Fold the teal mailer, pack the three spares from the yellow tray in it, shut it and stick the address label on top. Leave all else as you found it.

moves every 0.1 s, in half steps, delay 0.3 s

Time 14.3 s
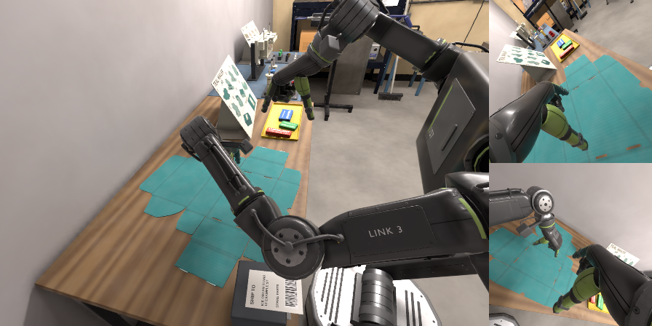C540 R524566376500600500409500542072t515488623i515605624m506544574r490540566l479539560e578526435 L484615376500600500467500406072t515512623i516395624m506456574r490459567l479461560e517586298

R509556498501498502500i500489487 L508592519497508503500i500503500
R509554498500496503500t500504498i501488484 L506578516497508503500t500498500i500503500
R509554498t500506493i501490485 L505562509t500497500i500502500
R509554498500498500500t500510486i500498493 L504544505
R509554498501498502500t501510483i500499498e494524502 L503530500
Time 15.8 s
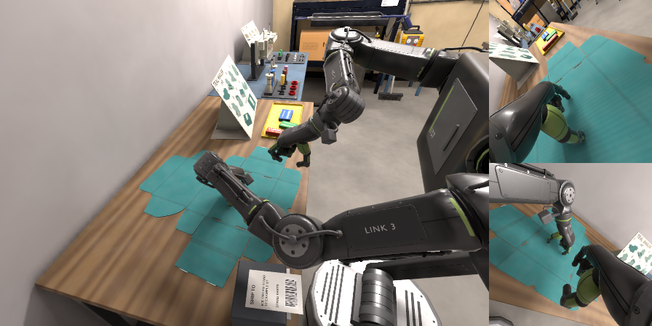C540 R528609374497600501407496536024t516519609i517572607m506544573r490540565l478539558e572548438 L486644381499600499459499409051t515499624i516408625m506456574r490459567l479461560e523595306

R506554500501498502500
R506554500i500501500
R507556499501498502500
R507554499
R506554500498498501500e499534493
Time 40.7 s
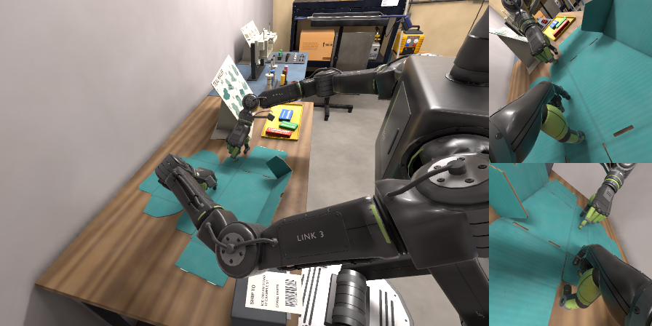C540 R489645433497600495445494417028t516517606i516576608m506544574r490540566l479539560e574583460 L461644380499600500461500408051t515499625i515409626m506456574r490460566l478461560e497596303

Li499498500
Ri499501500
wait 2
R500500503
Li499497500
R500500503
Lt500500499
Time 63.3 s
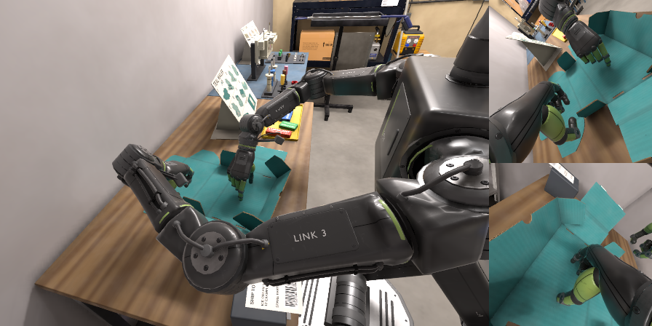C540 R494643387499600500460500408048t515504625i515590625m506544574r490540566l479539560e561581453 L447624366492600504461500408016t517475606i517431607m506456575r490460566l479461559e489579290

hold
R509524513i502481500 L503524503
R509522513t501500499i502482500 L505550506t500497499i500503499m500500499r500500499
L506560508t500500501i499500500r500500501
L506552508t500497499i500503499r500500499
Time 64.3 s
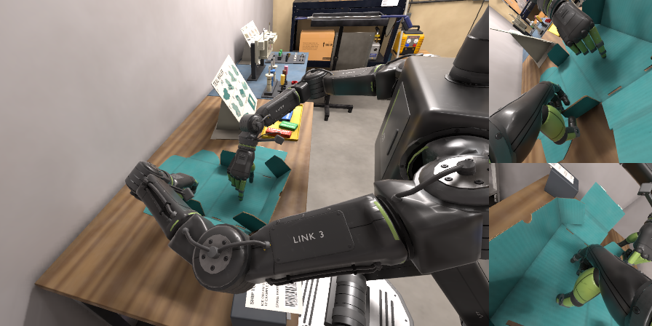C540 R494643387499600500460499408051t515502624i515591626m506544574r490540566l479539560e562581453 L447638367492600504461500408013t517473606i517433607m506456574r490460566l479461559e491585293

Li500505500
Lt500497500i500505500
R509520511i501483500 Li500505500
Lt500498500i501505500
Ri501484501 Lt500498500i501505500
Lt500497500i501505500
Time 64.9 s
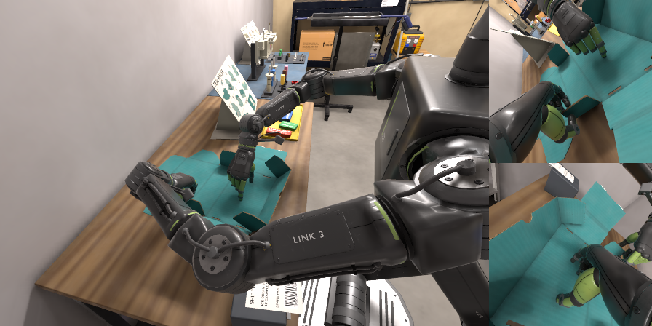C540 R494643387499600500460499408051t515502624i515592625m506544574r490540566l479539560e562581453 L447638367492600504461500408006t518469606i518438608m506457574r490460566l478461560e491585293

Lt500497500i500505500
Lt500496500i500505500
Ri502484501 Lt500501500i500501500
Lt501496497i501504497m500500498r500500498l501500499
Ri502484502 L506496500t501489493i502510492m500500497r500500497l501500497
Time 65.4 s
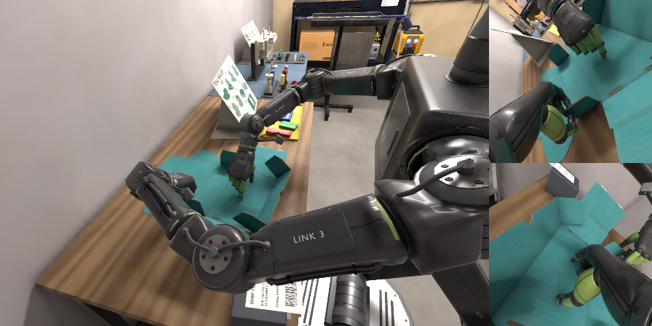C540 R494643387499600500460500408051t515502624i515592625m506544574r490540566l479539560e562581453 L447637367492600504461500408000t518465606i519446608m506456574r490460566l478461560e491585293

L521484497t503481488i504516487
L539472493t502482488m500500497r500500497
L549472487501500502500t502480488i503517488m500500497r500500497l501500497
L554478483502500506500m500500497e506496440
Ri500486500 L558486482506500513500t503479487i504518486m500500497r500500497e513500432
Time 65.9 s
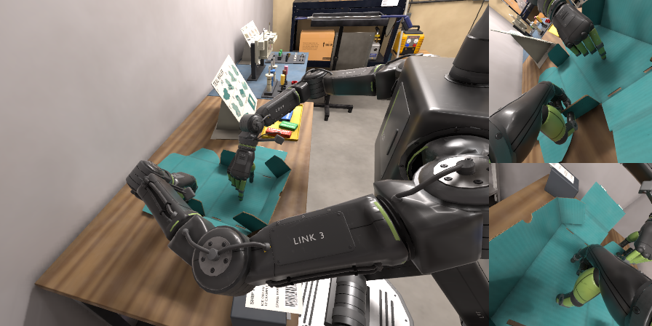C540 R494643387499600500460499408051t515502624i515592626m506544574r490540566l479539560e562580453 L449636367492600504461500408000t518463605i520449606m506456572r490460564l479461558e491585291

L564496482510502521500i504519485m500500497r500500497l500500498
Ri500487500 L564508482512502527500
Ri500488500 L561518482512502529500i505519484m500500497r500499497l500500498
L558530482511502525500
Ri500489500 L552538484509502516500
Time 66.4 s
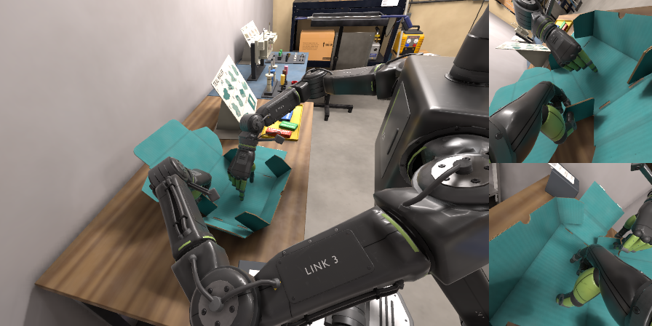C540 R495643387499600500460499408050t515502624i516590626m506544574r490540566l479539560e562580453 L461630363480598508461500408000t516462606i519449608m506456568r490460560l479461554e494585274

Ri500489500 L532532491504502507500t505480488i505520483m500499498r499499499l500499499
Ri500490500 L512520498
hold
Lt504480489m500500499r500499499l500499499
Ri500491501
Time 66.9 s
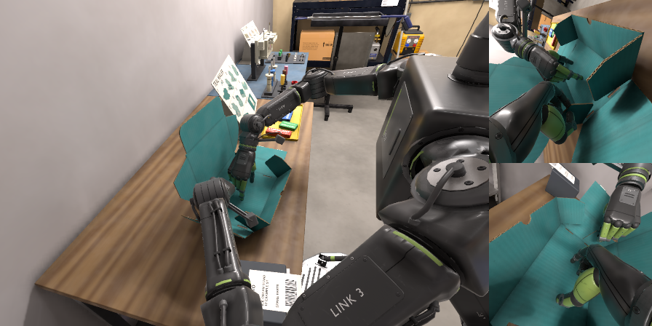C540 R495643387499600500460500408050t515502624i515590626m506544574r490540566l479539560e562580453 L473634359460590517461500408000t517462605i519448608m506456565r490459557l479460552e501589259

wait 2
R505510512i500491501
R506472510i500491501
R509430508505500496500 L501510502
R511404504497500500500i500503500
R518408506487500500500i500508499
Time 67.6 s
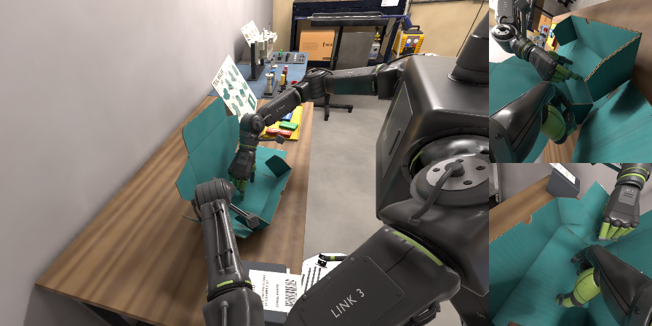C540 R495643387500600501460500408051t515502624i514592625m506544574r490540566l479539560e562580453 L473635359460590517461500408000t517463605i519448608m506455563r490458556l478459551e501589259

R525420511476498502500i500509499
R533436517469498503500 L503508500499500498500
R544448523463498503500
R550458525463498503500
R557466527463498503500
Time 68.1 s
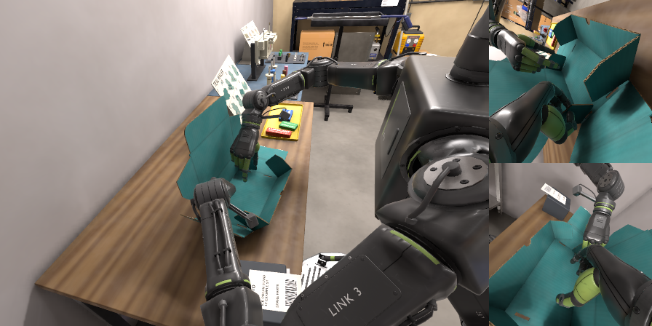C540 R499622389500600493461493408050t515502624i515590626m506544574r490540566l479539560e567572460 L473635359461590517461500408000t517463605i519448608m506455563r490458556l478459551e501589259

R560472528463498503500 Lt504481490i505520482r500499500l500499500
R561476529463498503500
R553480526467498502500
R531488515480498501500
R511496504
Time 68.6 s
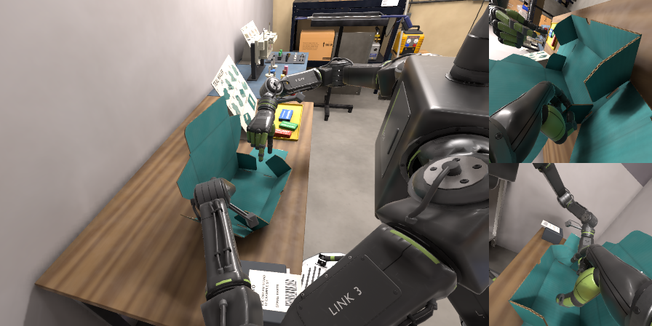C540 R513610395497591459463461415051t515502624i515592625m506544574r490540566l479539560e588577468 L473635360461590517461501408000t517463605i519449608m506455563r490458556l478459551e501589259

hold
hold
hold
hold
hold
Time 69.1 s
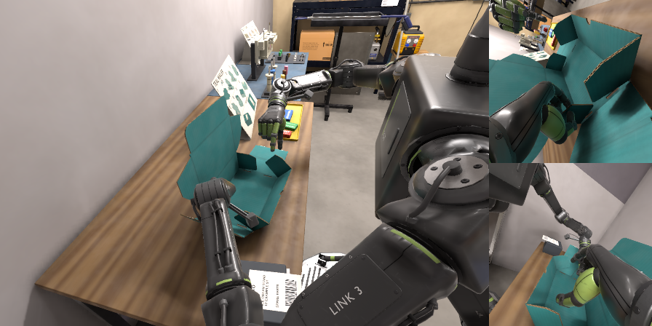C540 R521607398496584446465448422051t515502624i515592625m506544574r490540566l479539560e598580469 L473635360461590517461500408000t517463605i519449608m506455563r490457556l478458551e501589259

hold
R503498497i500501500
Rt518510502i501510498m500500508r500500502 Li505520481
Rt546535494i505528490m498514535r499501520l500499506
Rt556562476i508540481m497559550r496531550l496510531
Rt537578458i509536479m498603523r491583543l487546544
Rt498573454i507522484m500592497r493602511l479579522
Rt482547469i504510491r496577482l483570500
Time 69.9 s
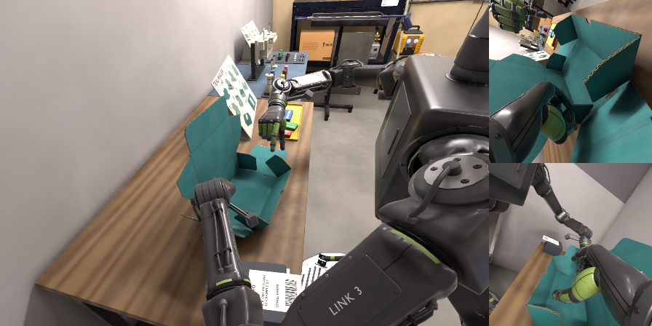C540 R521607398496584446465448422047t534511626i516602623m506544586r490539571l479538561e598580469 L473635360461590517461500408000t517463605i519449608m506455563r490457556l478458551e501589259

Rt482523485i502507493l490542482
Rt493507496i501505495m500507493r500508492l500514489
R502508499t496501501m500506494l501507493
R504540499500500503500t498500501r500501499
R506574498502498506500 Lt504481491i505521480
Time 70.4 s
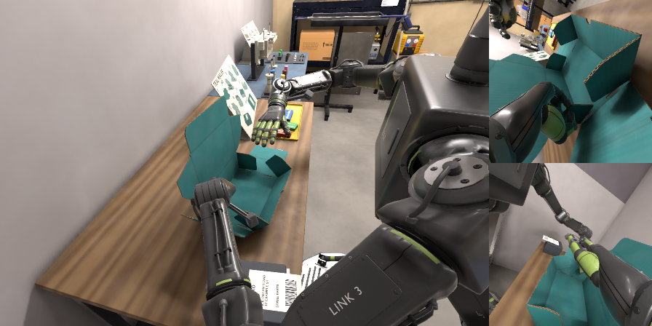C540 R521607398497584446465448422027t559602575i526640600m504648607r482642600l459616592e598580469 L473635360461590517461500408000t517463605i519449608m506455563r490457556l478458551e501589259

R506586495504498507500
R506586495504500507500
R507578496504500507500
R506568498502500506500
R504550499501500504500
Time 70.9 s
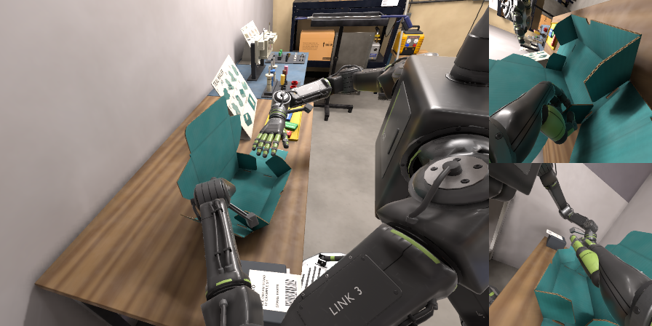C540 R521621397494585447467448421030t555604575i526643597m504654602r482645597l460623585e599585468 L473635360461590517461500408000t517463605i519449608m506455563r490457556l478458551e501589259

R503536500503500503500
R500522500
R499512498
R493506501
R487504503t500501499
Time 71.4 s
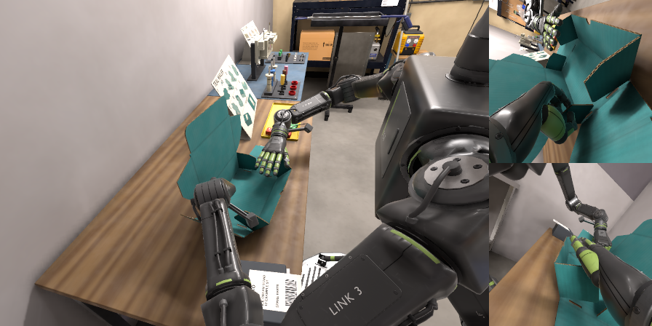C540 R522638397490585448470448420030t555604575i526643597m504654602r482645597l460623585e600592465 L473635360461590517461500408000t517463606i519449608m506455563r490457556l478458551e501589259

R484504503
R484506503
R484508503
R484510503t501500500
R486512502
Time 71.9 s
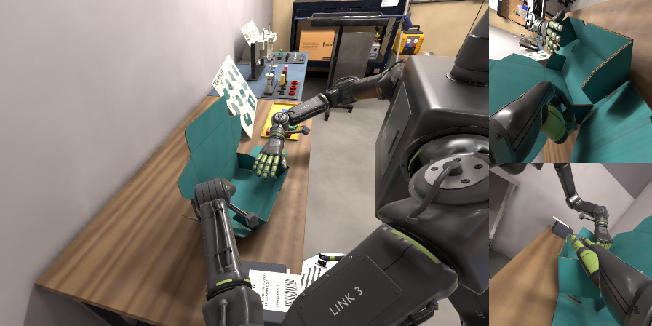C540 R519640397490585449470448420030t556604574i526643597m504654602r482645597l460623585e597593464 L473635359461590517461500408000t517463606i519449608m506455563r490457556l478458551e501589259

R488514502t501499501 L503508500
R487516503t497501501 L504510499t504482492i505521479
R486518502 L506510498
R487518500499500498500 L506512498
R490518501497500497500t496501500
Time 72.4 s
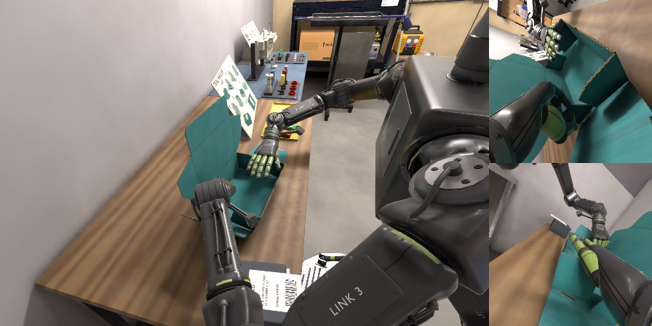C540 R515641398490585449470449420030t557604574i526643597m504654602r482645597l460623585e593594462 L473635359461590517461500408000t517463606i519449608m506455563r490457556l478458551e501589259

R492518499496500495500t496501500 L504508499t503480490
R493518501496500493500t502499500
R494520500495500491500t506497500
R497520500494500492500t500499500
R500520500t502498500
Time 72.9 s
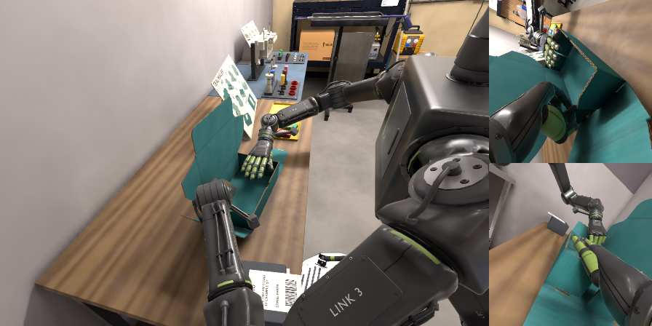C540 R510642399493585448468449420029t553605574i526643597m504654602r482645597l460623585e588596460 L473636359461590517461500408000t518464607i520450607m506455563r490457556l478458551e501589259

Rt503498500
R506520500499500498500t507497501
Rt504499501
Rt507497501
Rt499500500 Lt502486493i503515487
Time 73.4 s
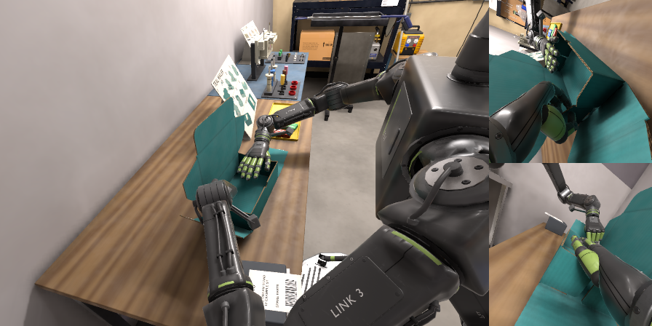C540 R508643399497584446465449422030t554604574i526643597m504654602r482645597l460623585e585596459 L474636359461590517461500408000t518464607i520450607m506455563r490457556l478458551e501589259

R506516500t501500500 Lt501496498i501505496
L503500500t500501500i500499500
R506514500t501500500 L509480495t500504500i500497500
R504514499t496501501 L516454491t500506500i499493500m500500501
L520430483t498514499i497479500m500501505r500501504l500500503
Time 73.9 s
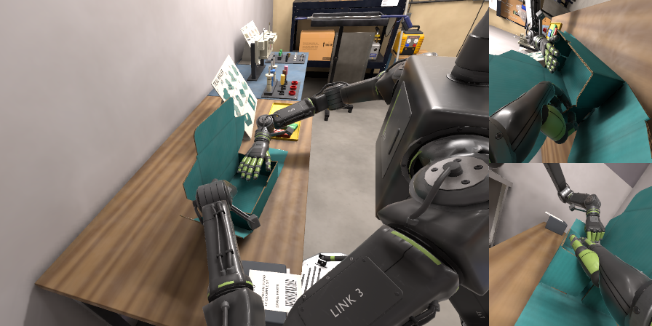C540 R508643400497585447465449421031t558603574i526643597m504654602r482645597l460623585e585596459 L474636359461590517461500408000t518464607i520450607m506455563r490457556l478458551e501589259

Rt496501501 L519416476t499510500i498483500m500502507l501502505
Rt497501500 L516410466502502490500t499505500i498489500m500502508r500502507l501503506
Rt497501500 L511414457506502482500t499503500i499495500m500500506l500501503
L498426442508502475500t498512506i498486508m500499504r500501505l500500502
Rt498501500 L486444428509504471500t498516514i498479518r500500502l500500502
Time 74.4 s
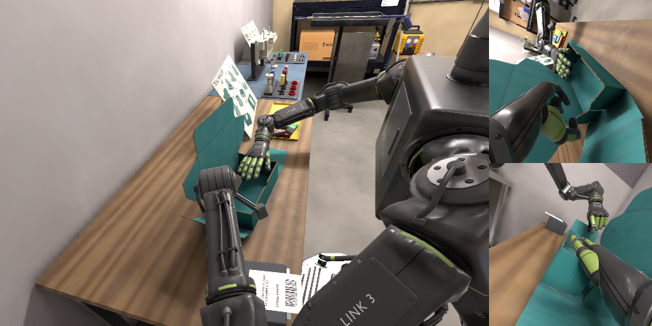C540 R508643400497585447465449421030t556604575i526643597m504654602r482645597l460623585e585596459 L478620355462591517461501408017t517477606i517431608m506457568r490458560l478459555e501583254

L474468417511506470500t501518517m500500502r500500502
L465490409511506470500t500511511
Rt499500501 L461502407510504468500t501504504
L459510409510504468500t499500501l501501501e516492481
L459528414510504468500t499501501
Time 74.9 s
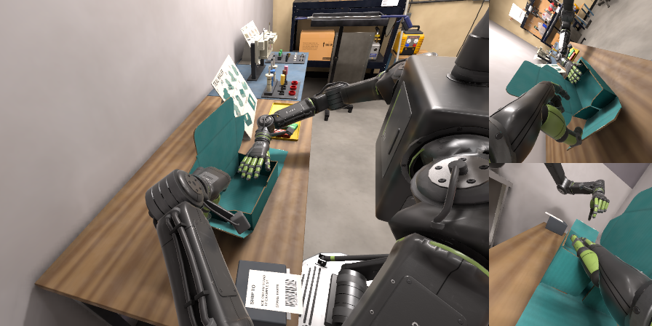C540 R508643399497584447465449421029t555605574i526643597m504654602r482645597l460623585e585596459 L476605336485595527459519411046t516494622i515409625m506456574r490460565l478460559e508575242

Rt500500501 L466546429509504471500t500502500
L481572459507504481500t499501500
Rt498500500 L493582482504502489500
Rt497501500 L499554496
Rt499500500 L501516502
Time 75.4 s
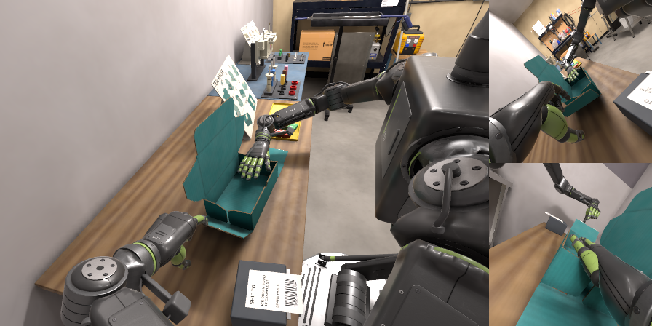C540 R508643399497584447465449421030t556604575i526643597m504654602r482645597l460623585e585596459 L467612314512592537464539415049t516497625i515409626m506457575r490460566l479461560e512575238

Rt499500500
Rt501500500
Rt500501500
Rt502499500
L498498501
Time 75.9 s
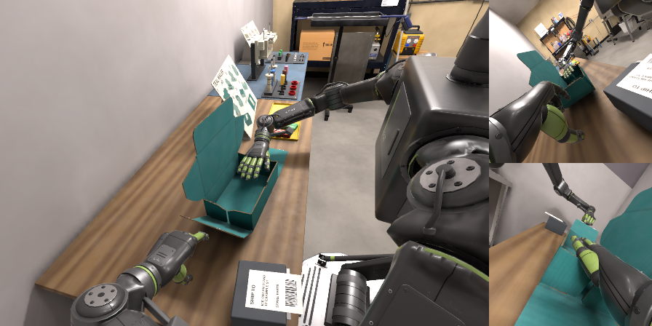C540 R508643399497585447465449421029t553604574i526643597m504654602r482645597l460623585e585596459 L467621313516591538465541416049t515497624i515409626m506457575r490460566l479461560e511580240

hold
Rt500500501
hold
hold
Rt501500500
Rt502499500 L501498502
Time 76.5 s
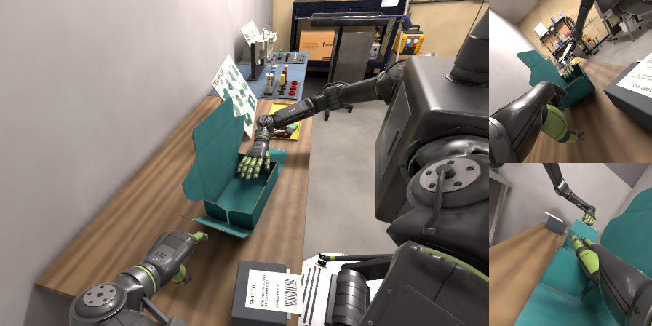C540 R508643399497585447465449421029t554604574i526643597m504654602r482645597l460623585e585596459 L467621312516591538465541416049t515497624i515409626m506457575r490460566l479461560e511580240

hold
Rt499500500 Lt500501500i501498500m500500502
Lt500505500i503494500m499497517
Lt500511500i506491500m498481539
Rt499500500 Lt500513499i506490500m499448547
Lt500510498i506492499m501445534
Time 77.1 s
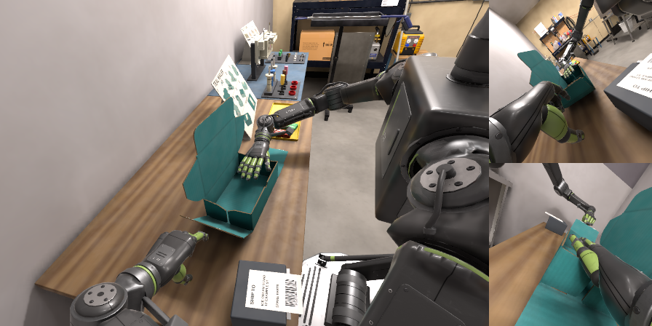C540 R508643399497585447465449421030t557603574i526643597m504654602r482645597l460623585e585596459 L467621313516591538465541416049t515497624i515409626m506457575r490460566l479461560e511580240

Rt501500500 Li504494499m502460514
Li502497499m501479500
hold
hold
hold
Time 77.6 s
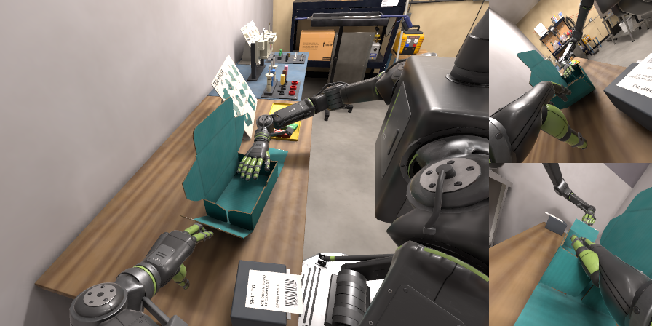C540 R508643399497585447465449421029t554604574i526643597m504654602r482645597l460623585e585596459 L467621312516591538465541416096t515511623i523396625m506403627r490460566l479461560e511580240

R506508500 L508502522502500499500t500498501i500499500m500502500
R506500500t499500501 L514508541506500498500
L517512548506502498500
L519508547506502498500t500496501i500503500m500504500
Rt501500500 L520498546506500498500t500492502i500503501m500503500
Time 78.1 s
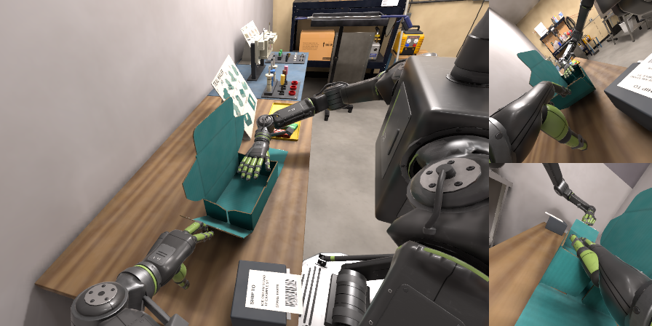C540 R508643399497585447465449421030t556604574i526643597m504654602r482645597l460623585e585596459 L467622314516591538465542416096t515512623i524397625m506394625r490460566l479461560e511580240

L520488546506498498500t501484503i500506502m500506501r500500497l500499498e495504507
Rt499500500 L522484544507500499500t501500500i500501500m500501500r499500500l500499500e494502508
Rt497501500 L522486547507500499500t500501499i500502500m500503500r500500501e495506510
Rt496502500 L526492559510500497500i500499499l500500501
Rt495502500 L532498572512500495500t500499499m500504500
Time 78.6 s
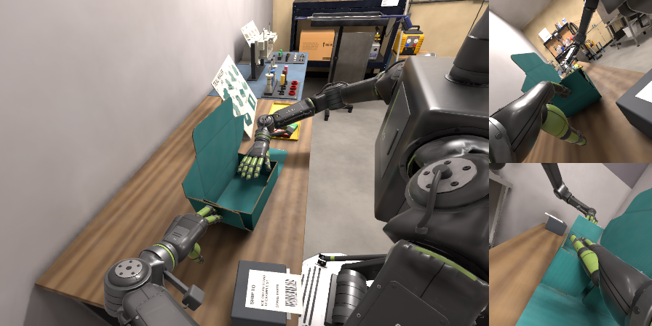C540 R508643399497584446465449421030t558603574i526643597m504654602r482645597l460623585e586596459 L472623327519588543466547419088t515503625i524399626m506400625r490460565l479461559e510584244

Rt499500500 L532506572507500496500t500497500
Rt501499500 L530512563t500496500i501502498m500505500
L527518553t500496500i500503498
L522524544t500496500i500493498m500502500
Rt500500499 L517522533t500481500i500501501m500509500r500500498l500500498e494510518
